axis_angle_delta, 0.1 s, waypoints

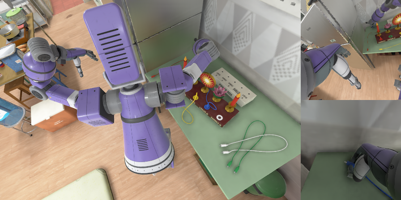R 607 -556 -4, 39 -4 -92, -9 -100 1, 2, tips 18 34 105, 19 57 107, 6 44 72, -10 40 64. L 267 217 429, 0 0 -100, -82 57 0, 96, tips 15 12 123, 21 -106 124, 4 -106 125, -13 -107 122. Base. Camera -297 -135 924, 51 9 -85, -10 -98 -17

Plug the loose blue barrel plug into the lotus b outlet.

right position: 0.0 0.0 0.0; rotation: 0.32 0.56 0.77 0.8; gripper: 0.0; thumb: 0.1 1.2 -0.6; index: 0.2 -1.2 -0.7; middle: 0.0 0.0 0.0; ring: 0.0 0.0 -0.2
left position: 0.0 0.0 0.0; rotation: 0.97 0.13 0.19 0.1
base: 0.0 0.0 0.0
